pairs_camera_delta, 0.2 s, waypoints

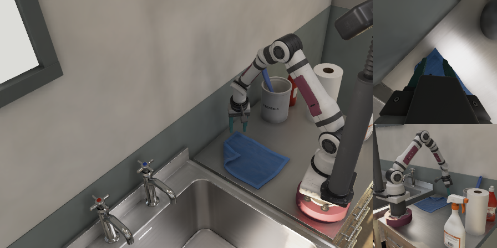R 209 20 1496, 7 64 76, 100 -7 -4, 42. Camera 1038, -7 -76 -64

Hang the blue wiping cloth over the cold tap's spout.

position x=+1 y=+16 z=+15 rotation rx=+0.1 ry=-0.1 rz=+0.1
